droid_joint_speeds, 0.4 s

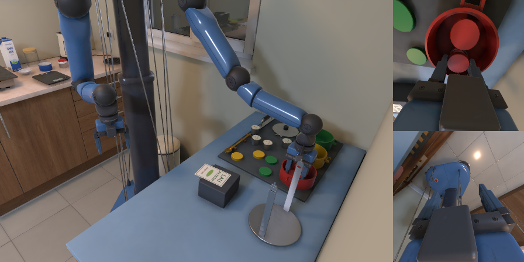R joints -14 -25 134 0 -109 14, 270 -170 119, 0 0 -100, 0 -100 0, 94. L joints 26 38 44 0 -83 92, 587 463 55, 0 0 -100, 88 47 0, 50. Torso joints 773. Base. Camera 1140 -186 716, -78 32 -53, 37 93 3

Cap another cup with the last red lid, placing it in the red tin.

[0.00, 0.00, 0.00, 0.00, 0.00, 0.00, 0.00, 0.00, 0.00, 0.00, 0.00, 0.00, 0.00, 0.31, 0.000, 0.000, 0.000, 0.000]
